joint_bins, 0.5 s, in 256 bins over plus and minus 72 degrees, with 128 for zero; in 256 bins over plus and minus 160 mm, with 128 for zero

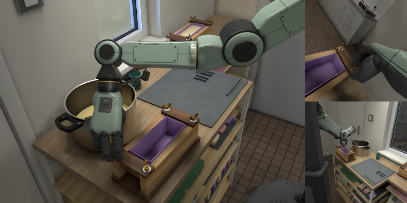R joints 16 48 44 37 -89 -86, 747 -68 130, 0 0 -100, 35 94 0, 30, tips 21 32 148, 31 81 150, 8 82 150, -13 48 80. Torso joints 682. Base. Camera 758 498 703, -17 -78 -60, -97 24 -4

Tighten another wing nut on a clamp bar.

128 128 127 128 129 127 36 128 132 128 128 122 128 128 123 128 128 128 128 128 128 128 128
